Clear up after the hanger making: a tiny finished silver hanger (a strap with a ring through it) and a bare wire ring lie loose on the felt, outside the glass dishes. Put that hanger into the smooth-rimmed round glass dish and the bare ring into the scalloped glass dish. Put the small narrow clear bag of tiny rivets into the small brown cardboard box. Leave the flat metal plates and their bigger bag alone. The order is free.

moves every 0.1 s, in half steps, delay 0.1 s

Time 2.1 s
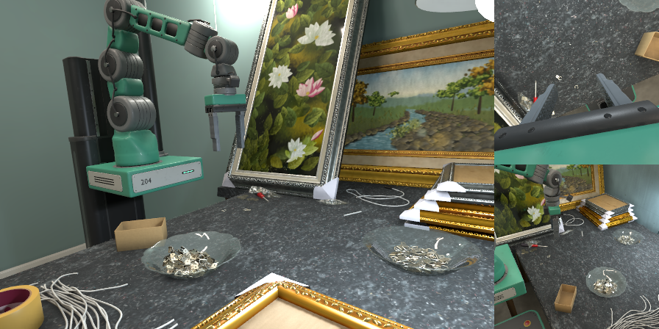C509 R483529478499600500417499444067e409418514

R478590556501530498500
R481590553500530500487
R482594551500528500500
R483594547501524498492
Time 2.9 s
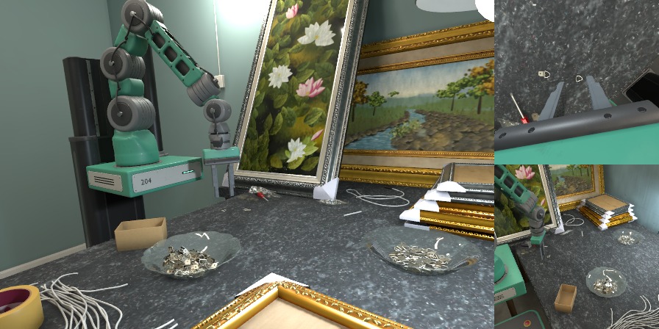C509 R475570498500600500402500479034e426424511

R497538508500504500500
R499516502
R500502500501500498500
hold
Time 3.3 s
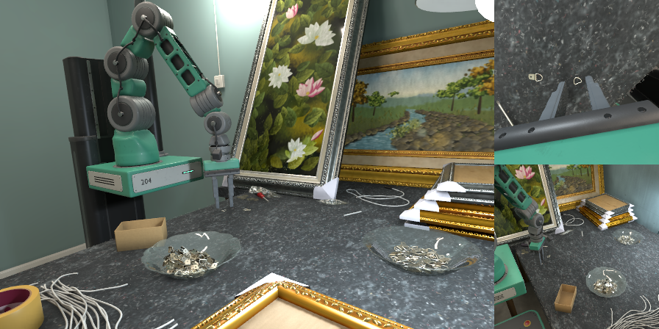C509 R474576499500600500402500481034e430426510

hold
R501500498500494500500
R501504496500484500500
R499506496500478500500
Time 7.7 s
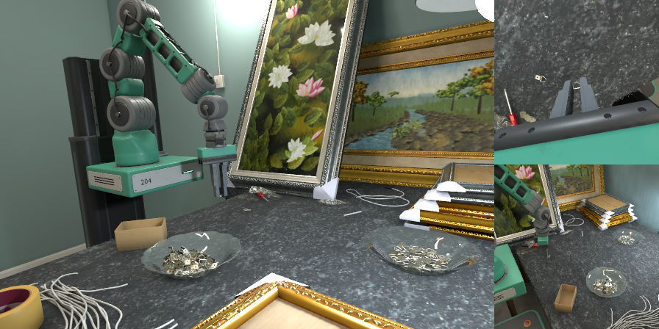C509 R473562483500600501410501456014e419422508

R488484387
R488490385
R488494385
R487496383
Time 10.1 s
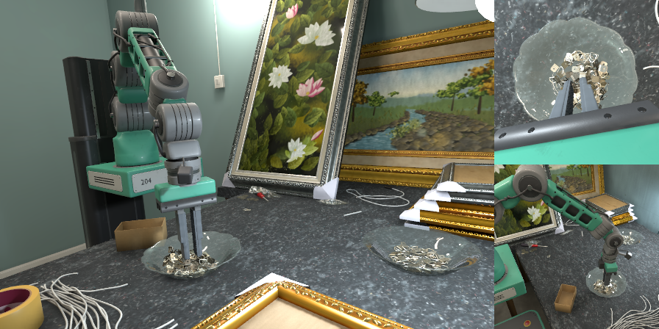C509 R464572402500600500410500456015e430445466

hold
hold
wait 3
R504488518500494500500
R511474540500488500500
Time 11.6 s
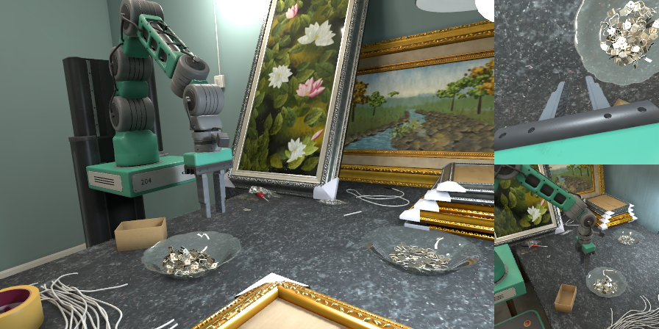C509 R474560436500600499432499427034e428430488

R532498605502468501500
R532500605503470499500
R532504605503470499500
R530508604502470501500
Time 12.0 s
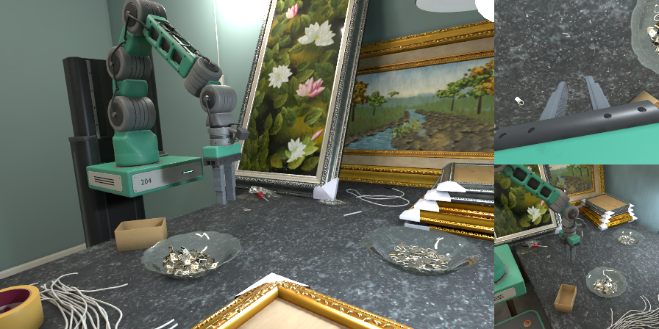C509 R481560458500600499450499414034e427426498

R530516604502470501500
R531522603503470499500
R529534596503470499500
R526542586500474500500
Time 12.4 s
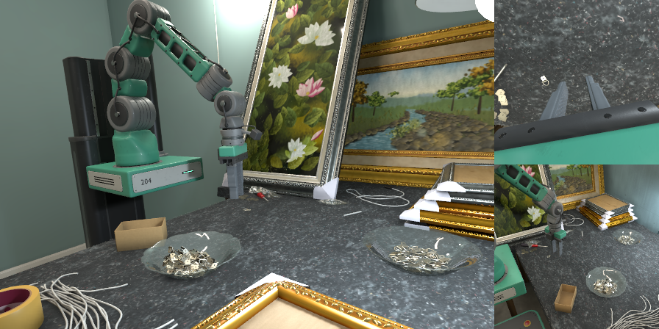C509 R488564483500600500473500404034e431427506

R521542567500480500500
R513536545501488498500
R507520522503494499500
hold
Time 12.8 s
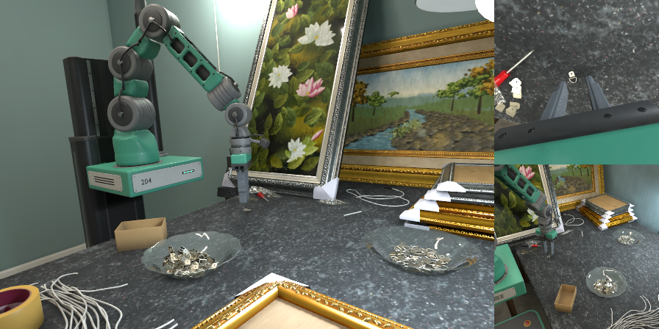C509 R492571495500600499485499401034e436429508

hold
hold
hold
R501512498500502500500
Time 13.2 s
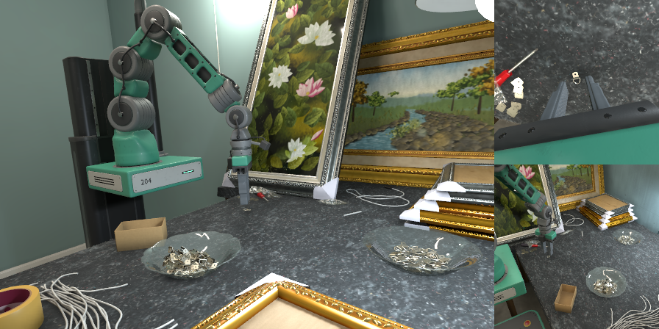C509 R492572496500600500486500401034e437430508

R501526498
R501530498500504500500
R500524500
R500518500
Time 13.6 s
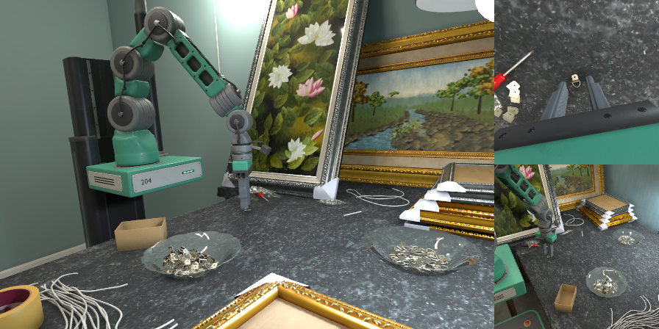C509 R492577495500600500484500401034e441432507

R500514500
hold
R500504500500500500476
hold
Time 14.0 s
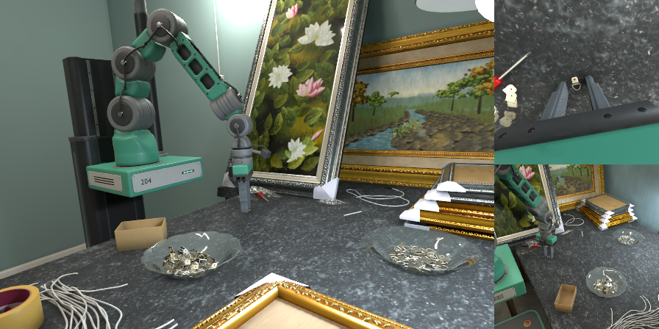C509 R492578495500600500483500401034e442433507

hold
hold
hold
hold
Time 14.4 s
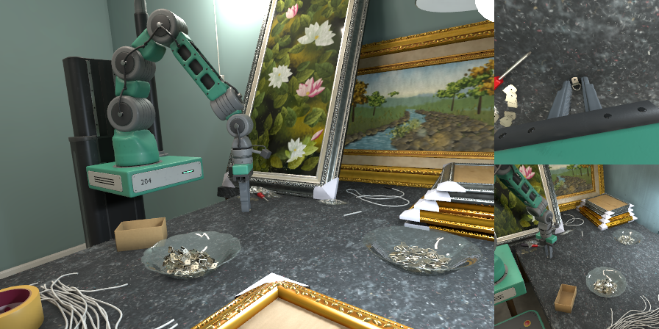C509 R492578495500600500483500401015e442433507

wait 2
R500502500500500500495
R500490500
R500472500
R500444500
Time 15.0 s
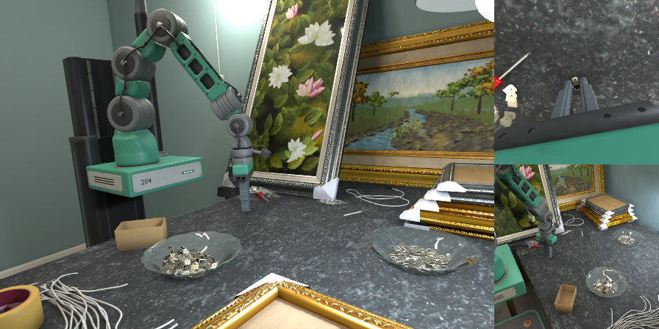C509 R492577495500600500483500401014e440432508

R497432501
R500450500
hold
hold
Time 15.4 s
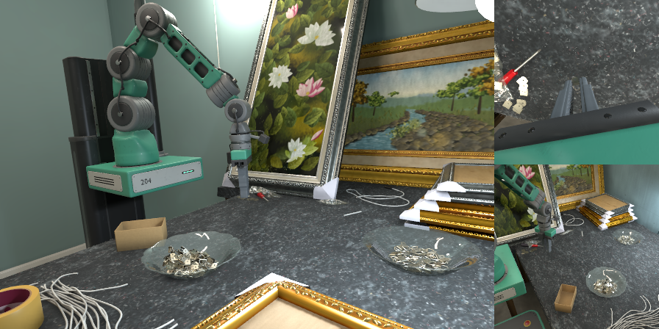C509 R492567495500600500483500401014e433427509

hold
R512492483497502497500
R528484463496502494500
R543480441493504489500
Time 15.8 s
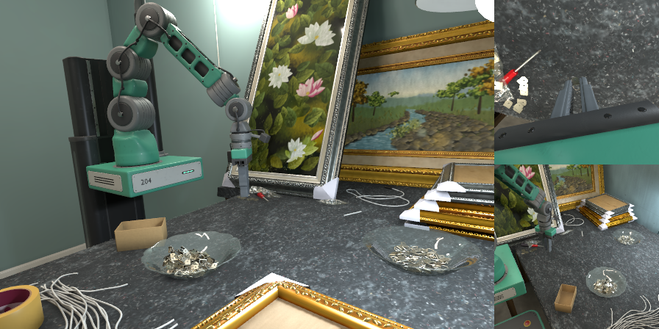C509 R494565493501600499483499402014e433427508

R555480424490506486500
R562480416490508486500
R565484413490508486500
R566488411488508485500
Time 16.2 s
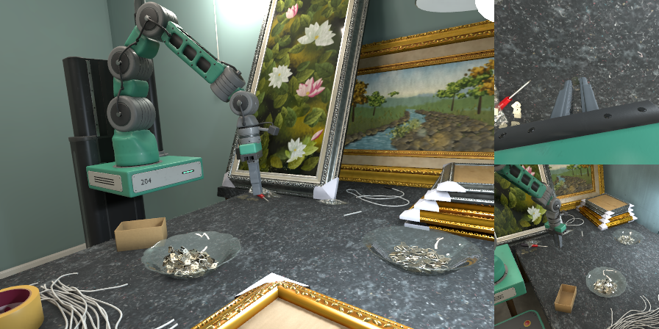C509 R504562480509599494479496402014e435429505

R567492409488506485500
R566496411489506483500
R566498411491508484500
R565498413491508484500
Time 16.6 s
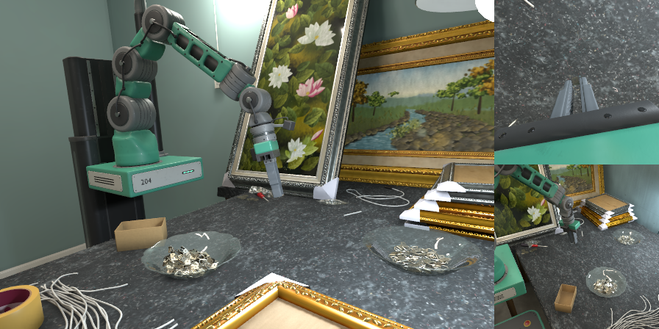C509 R519560458520597485473491404014e443434498

R566500411491506484500
R567500409489506483500
R568498412489506483500
R568498412491506484500
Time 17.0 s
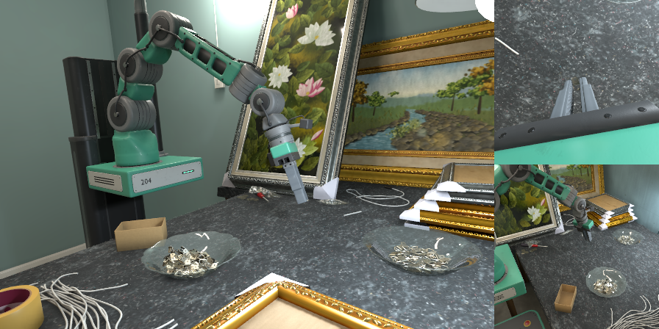C509 R533560440529593478467489406014e449442490

R568500412492506482500
R567500409492506482500
R565500413492506482500
R565502413491506484500
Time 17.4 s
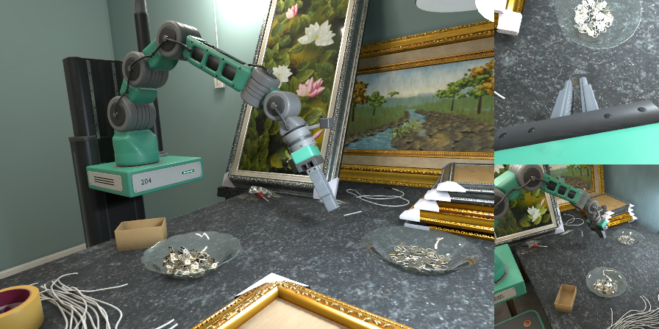C509 R547560421538588472461488409014e456452482

R567506414492506482500
R567510414492506482500
R564512417493506483500
R552512432493504485500
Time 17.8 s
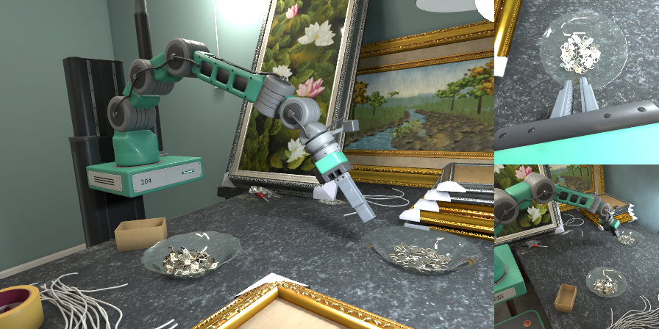C509 R559561405545583466456488411014e460464476

R539514450494504487500
R522508474
hold
hold
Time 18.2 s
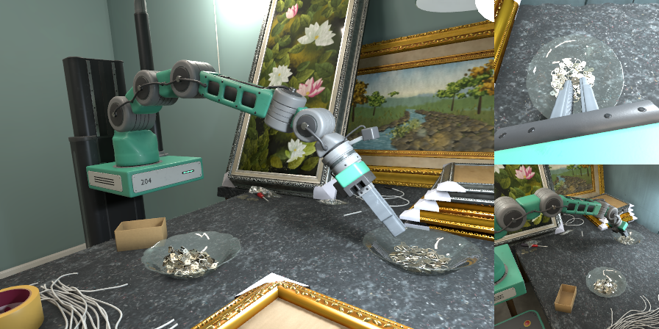C509 R568564393550578462453488413014e463477471

hold
R502516501
R502530501
R501538503
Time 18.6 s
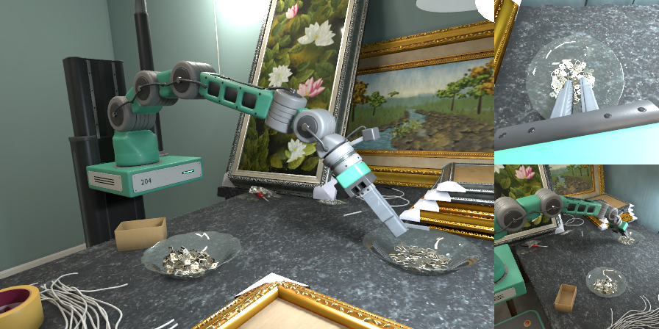C509 R568566394550578462453488413014e464479471

R501532503500500500514
R500520500
R500510500
hold
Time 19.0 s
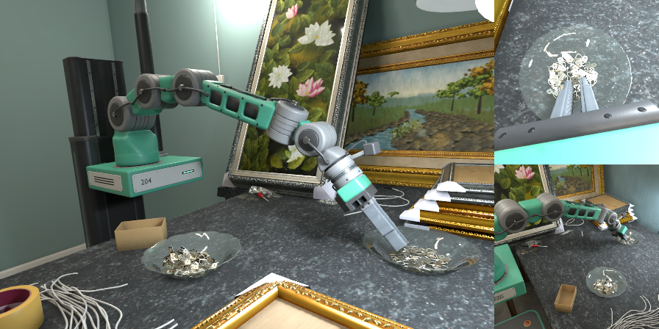C509 R568571394550578462453488413014e464482471

hold
hold
hold
hold
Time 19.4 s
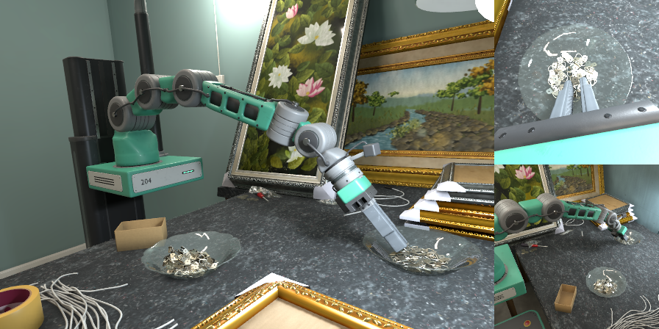C509 R568571394550578462453488413023e464482471

hold
hold
R499484515502500501500
R499468533506498502500
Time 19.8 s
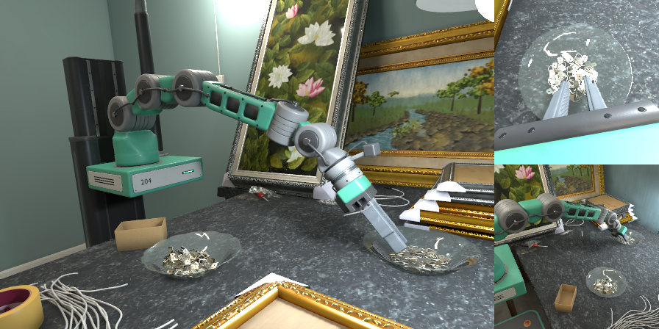C509 R568571395550578463453489413028e464481471

R498450559509498503500
R495450579513498505510
R495454596515498505500
R494466604516498508500
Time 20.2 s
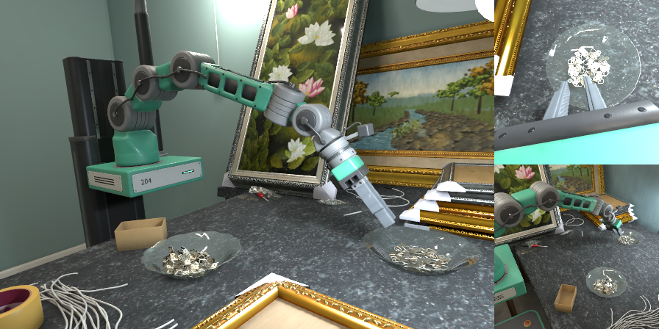C509 R567561407549581468454493411028e463470475

R494480611518496509500
R493490612518496509500
R491498614519498507500
R491498614519498507500
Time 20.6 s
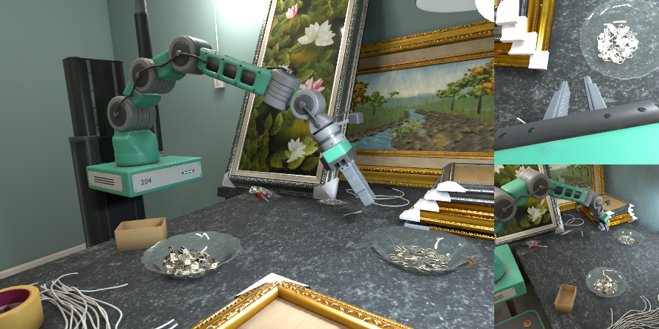C509 R566557433545587481456503410032e461456485

R491500614518496509500
R492500612518496509500
R493502614519496507500
R493504614519498507500
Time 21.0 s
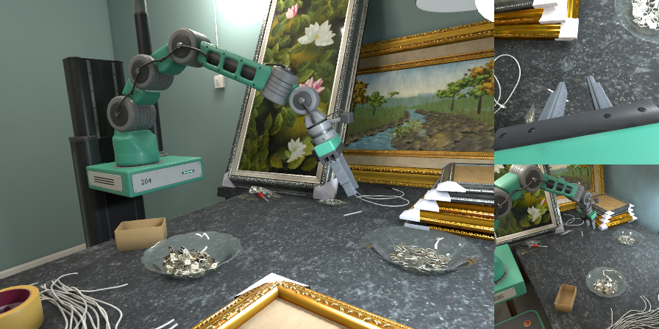C509 R564557457541591493458512410038e460451492

R496510611517498506500
R501516609517496506500
R504526606515496505500
R510530595513498505500
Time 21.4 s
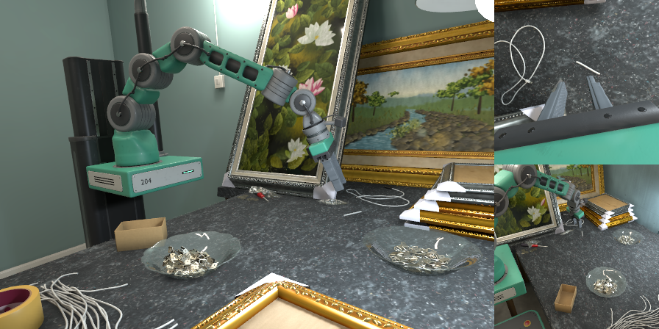C509 R564561480537593504459520411038e461450498

R511532576509498503500
R512524549506498502500
R506514524
hold
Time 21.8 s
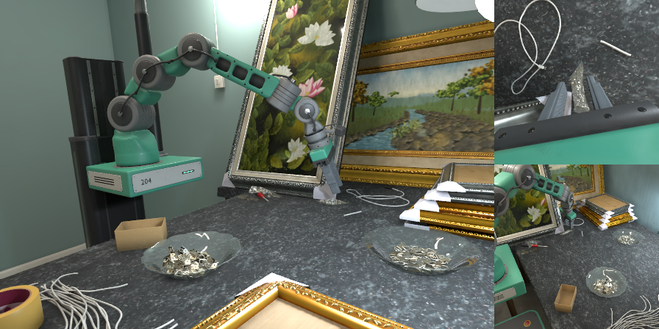C509 R566566492535593508459523412038e465453501

R500500500
hold
R500502500
R503516503
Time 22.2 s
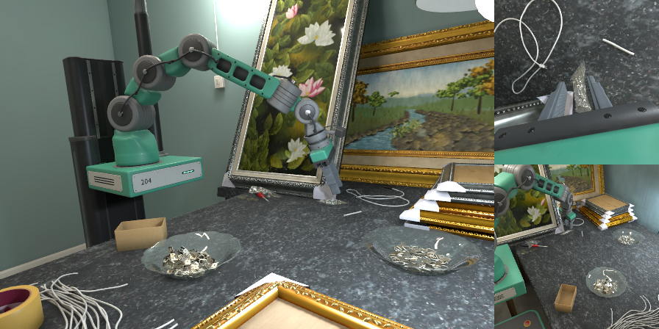C509 R566566492535593508459523412038e465453501

R506532506
R504540506
R503534503
R500528500
